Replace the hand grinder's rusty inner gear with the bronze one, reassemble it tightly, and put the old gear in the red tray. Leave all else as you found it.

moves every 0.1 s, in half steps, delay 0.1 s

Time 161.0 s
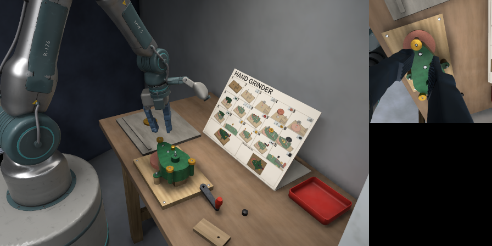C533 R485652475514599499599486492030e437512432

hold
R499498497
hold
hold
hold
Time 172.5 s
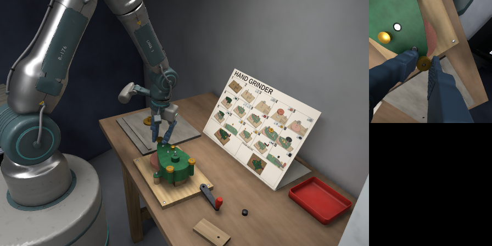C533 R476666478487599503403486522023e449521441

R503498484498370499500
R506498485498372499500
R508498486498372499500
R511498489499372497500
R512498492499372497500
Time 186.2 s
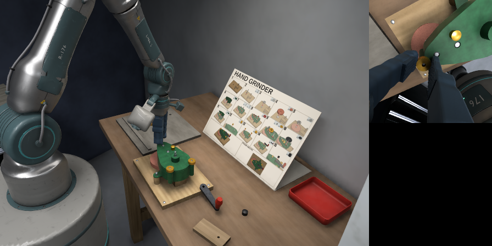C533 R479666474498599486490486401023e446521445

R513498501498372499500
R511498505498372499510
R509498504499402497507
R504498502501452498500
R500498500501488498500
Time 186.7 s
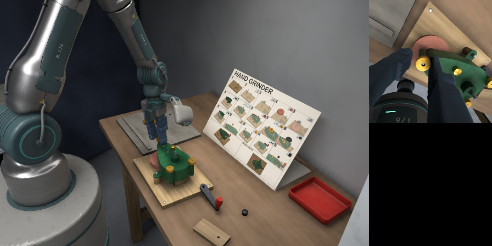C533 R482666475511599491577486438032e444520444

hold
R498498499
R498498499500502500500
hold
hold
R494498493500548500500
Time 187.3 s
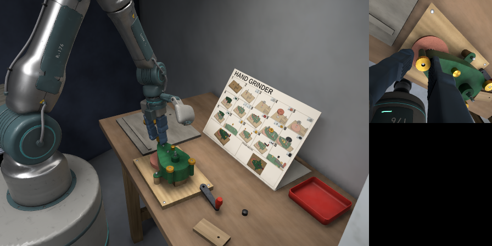C533 R482666475511599491578486438030e443520444

R492498488500598500500
R488498488500626500500
R484498491502626501500
R482498497502626501500
R480498500501626503500
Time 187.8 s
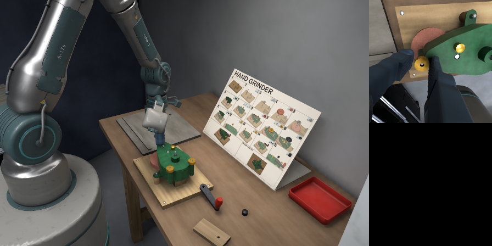C533 R479666474501599486503486401030e445521445

R481498503501626503500
R483498508501626503500
R486498512501626503500
R490498513501626503500
R494498515502624501500
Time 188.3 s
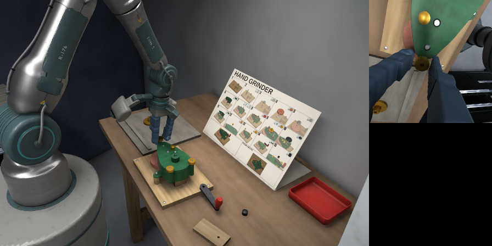C533 R476666476488599493413486453030e448521443

R496496515502624501500
R499496517502626501500
R503498514502626501500
R507498514502624501500
R511498511502624501500
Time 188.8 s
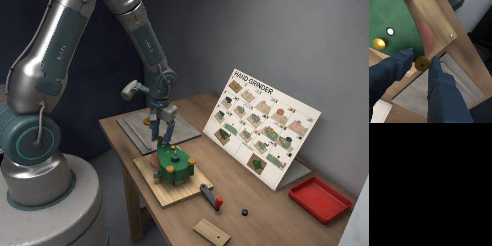C533 R476666480488599507418486556030e448520441

R513496510501626498500
R515496506501624498500
R512496503503616499500
R512498498503606499500
R512498497501600498500
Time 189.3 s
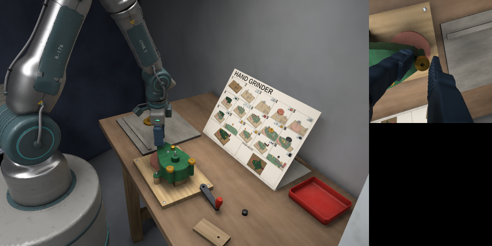C533 R479666482501599514509486599030e446519440

R511498494500596500500
R510498491500594500500
R508498491500594500500
R507498490501594498500
R506498487501594498500
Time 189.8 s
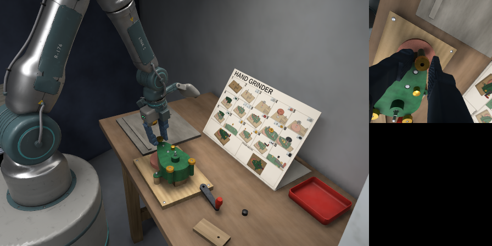C533 R482666480510599509579487560030e444518440

R502496486500598500500
R497496486500602500480
R496498489498576499500
R497498492498538499500
hold
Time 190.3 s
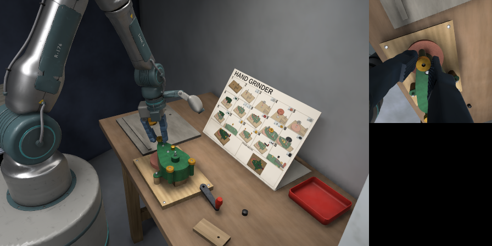C533 R483666477514599499599486490024e443519442

R499498497
hold
hold
R499498502500458500500
R499498508500418500500
R496498509500400500500
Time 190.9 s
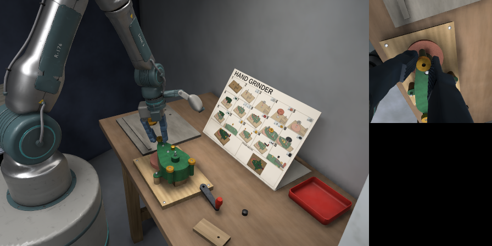C533 R483666478514599501599486506023e443519442

R494498508501404498500
R494498508501408498500
R493498506501410498500
R491498505501410498500
R489498504501408498500
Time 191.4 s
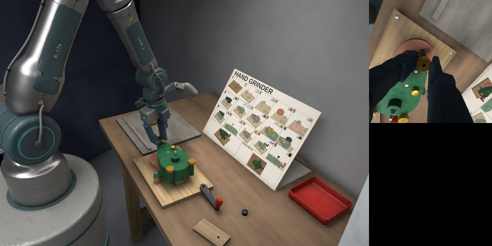C533 R481666480509599511563486576023e444518440

R490498502500406500500
R488498502500402500500
R487498499500394500500
R486498496500384500500
R485498494500376500500
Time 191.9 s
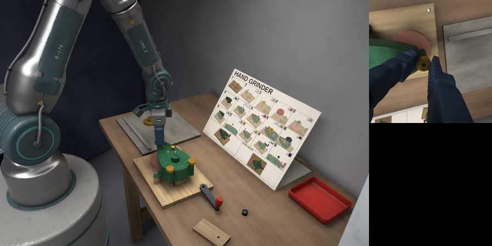C533 R479666481498599513483486598023e446519439

R487498490500374500500
R488498488500374500500
R491498485500374500500
R494498484500374500500
R496498483498374499500
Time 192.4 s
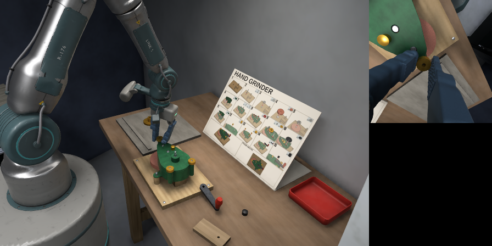C533 R476665479487599504405486529023e448520440

R501498483498374499500
R503498484498374499500
R506498485498374499500
R508498486498374499500
R511498489498374499500
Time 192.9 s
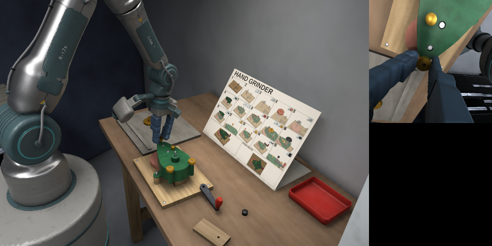C533 R477665475490599490432486428023e448521443

R512498492498376499500
R512498497499376497500
R513498499499374497500
R512498503501374498500
R511498505501374498500
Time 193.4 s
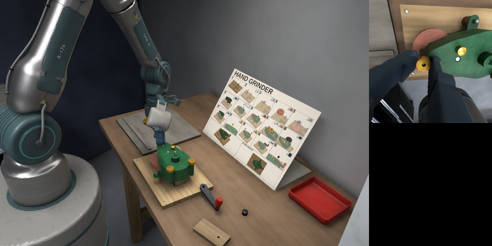C533 R480665474504599487533486407023e445521445

R508496506501402498500
R504492502499448497500
R500490500
hold
hold
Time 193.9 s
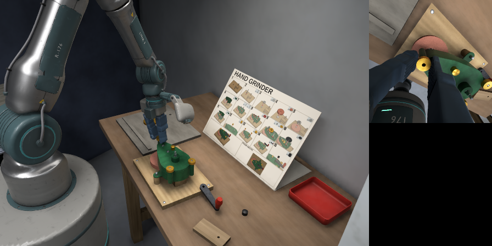C533 R482664475511599491578485439023e443519443

hold
R499484497
R497470501500508500500
R493460512502544501500
R487466525502584501500
R483480539499606502500
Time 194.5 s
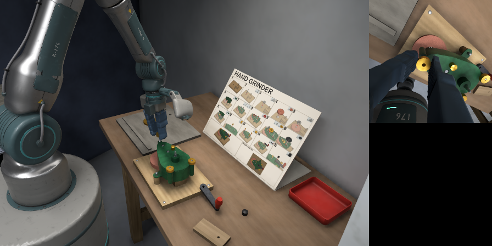C533 R481660476510599491570486430023e440517441

R480496546499610502500
R479506550501610503500
R478512547502612501500
R480520542502612501500
R481528540502612501500
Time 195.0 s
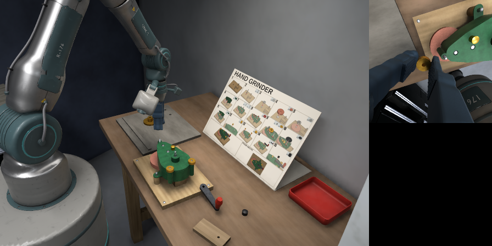C533 R477659488499599486484486402023e442521448

R484534537504612502500
R486538538504610502500
R485540535504610502500
R486538538502612501500
R486538538502612501500
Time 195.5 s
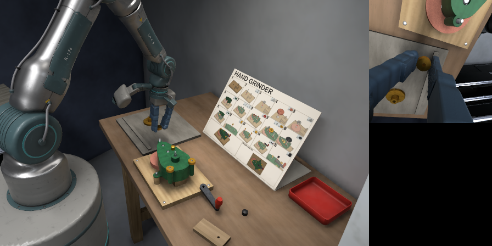C533 R473668498488599493410486459023e447528455

R486538538503612499500
R489540537504610500500
R489540537504610500500
R489538537503612499500
R488538534503604499500
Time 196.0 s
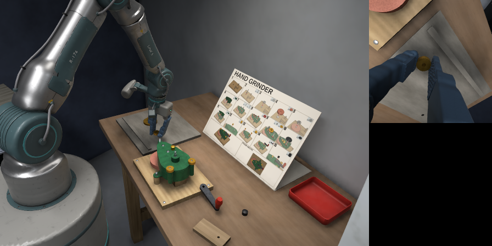C533 R471679507488599507415486551023e449534461

R493538521503568499500
R498536506503528499500
R501520498
R499506497
hold
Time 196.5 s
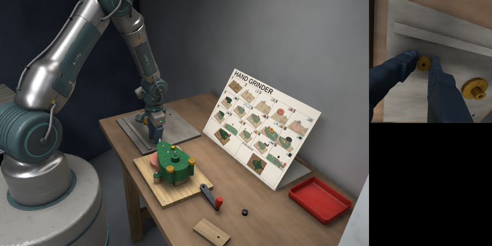C533 R469688512493599512451486586023e449539467

hold
R499498497500500500510
R499498497500500500507
hold
hold
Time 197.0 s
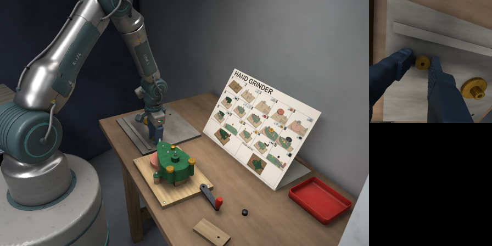C533 R469687512493599512451486586033e449539467

R498490499
R497472501
R504442486500522500500
R515416454500560500500
R527400422500594500500
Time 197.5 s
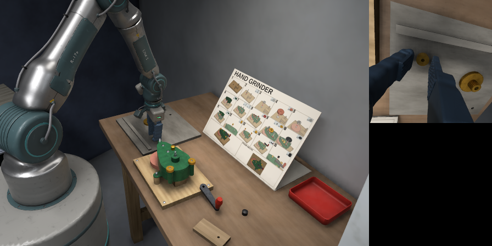C533 R470680511494599512459486590030e448536464

R532400405500608500500
R535412398500610500500
R536428389500610500500
R539446379498612499500
R542464370498612499500
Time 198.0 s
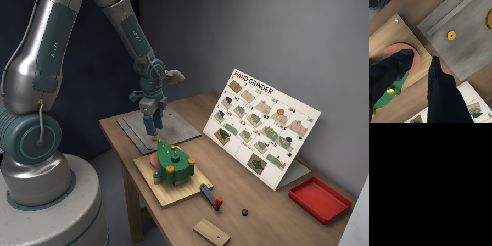C533 R478659486506599513548485586030e440517440

R545476365498610499500
R546480363497610501500
R544482362497610501500
R542484361496612500500
R536488374496600498500
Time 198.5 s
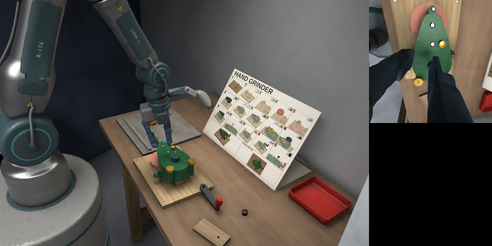C533 R488653453513599503599487510030e437510423

R530490400496580498500
R519494436496550498500
R509496469496524500500
hold
hold
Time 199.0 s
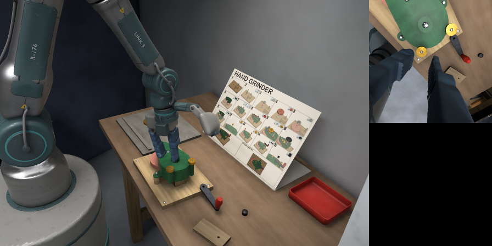C533 R493652436512599495591487461030e438509416

hold
R497534501
R498566504
R498574504500498500500
R499552502
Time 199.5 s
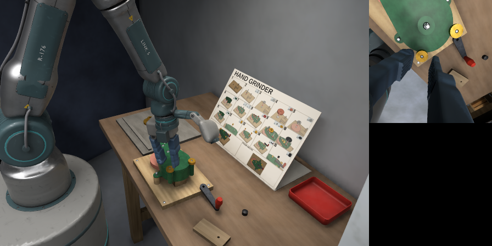C533 R494661436512599494591486462030e444512419

R494526499
R492510499
hold
hold
hold
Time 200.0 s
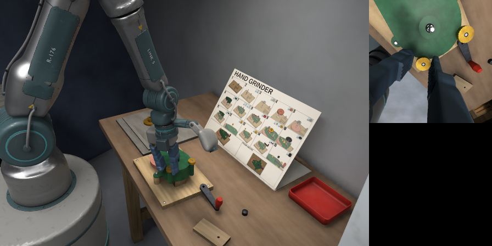C533 R493666436513599495592486462030e451515422

R497498501500500500480
hold
hold
hold
R498498499
hold
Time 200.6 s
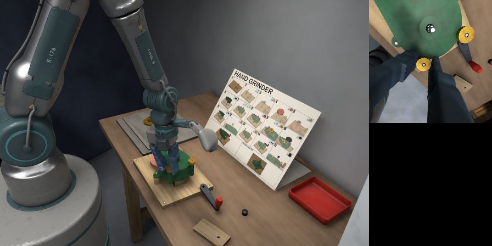C533 R493666436513599495592486462023e451515423

hold
hold
R499498502500466500500
R499498506500430500500
R501500509501412498500
R499500508499418497500
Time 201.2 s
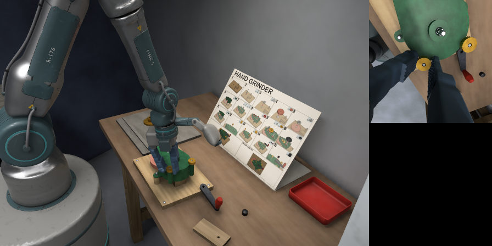C533 R493666437513599499599487491023e451515422

R497500507499424497500
R497500507499428497500
R495500507501428498500
R493500506501428498500
R493500506501428498500
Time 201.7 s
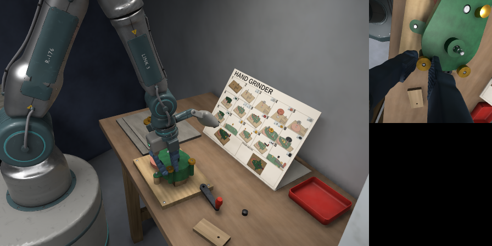C533 R493666439511599507584486553023e451515420

R491500505500424500500
R489500504500414500500
R488500503500404500500
R486500503500394500500
R485498500500382500500
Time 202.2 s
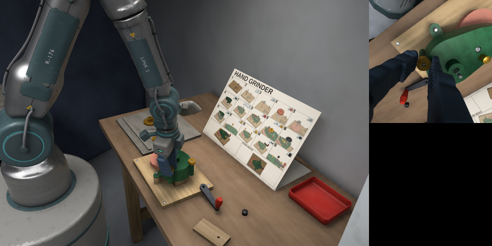C533 R491666441504599513526486596023e452515418

R484498497500376500500
R483498495500374500500
R484498491500374500500
R488498488498374499500
R488498486498374499500
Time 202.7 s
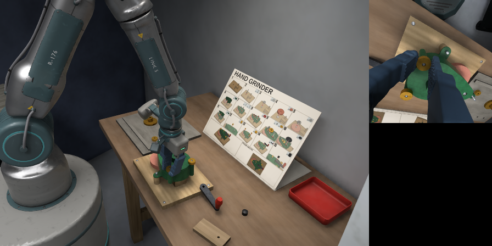C533 R488666440490599510428486568023e455516419

R491498485498374499500
R496498485497374501500
R498498484497374501500
R502498486498374499500
R504498486498376499500
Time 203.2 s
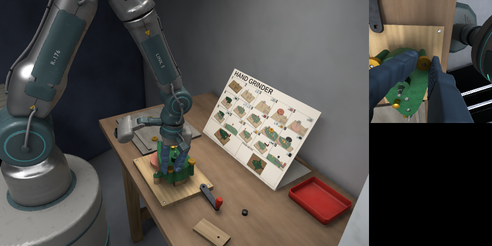C533 R487666437487599495407486466023e455517422

R507498488498376499500
R508498491498374499500
R509498493498374499500
R511498496498374499500
R512498498498376499500
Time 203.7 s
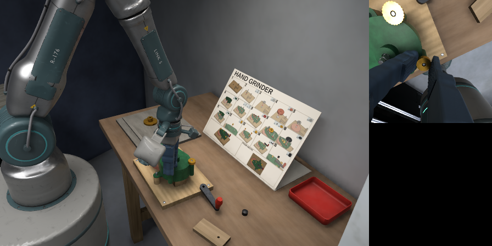C533 R490666434498599487488486402023e453517424

R512498503498376499510
R507498503498410499507
R502498501498458499500
hold
R497498501501500498500
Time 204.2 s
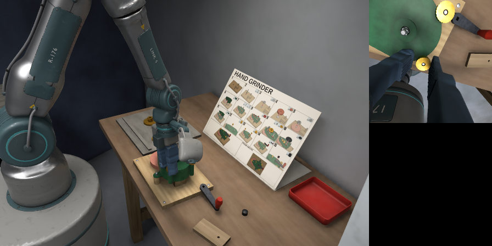C533 R492666435508599488558486420030e451516424

hold
hold
R493496495500552500500
R487496490500600500500
R482498492500628500500
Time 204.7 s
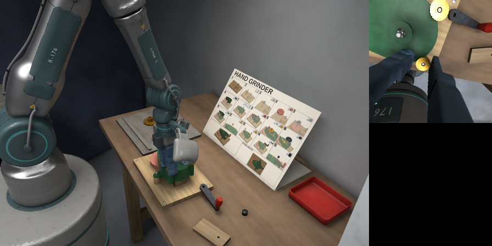C533 R491666434506599487539486409030e451516424

R482498497502630501500
R481498503502630501500
R480498507502628501500
R483498510502628501500
R486498513502628501500
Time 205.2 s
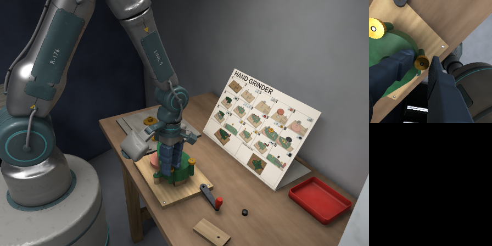C533 R487666435492599489435487425030e454517423

R491498516502628501500
R493498517502628501500
R497498516502628501500
R500498515502628501500
R506496516503626499500
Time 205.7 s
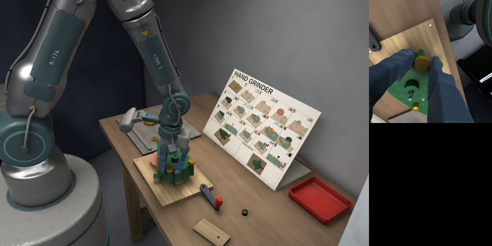C533 R486666439487599503405487527030e455517421

R509496515503626499500
R511496511503628499500
R512498507503628499500
R514498504503628499500
R515498500503626499500
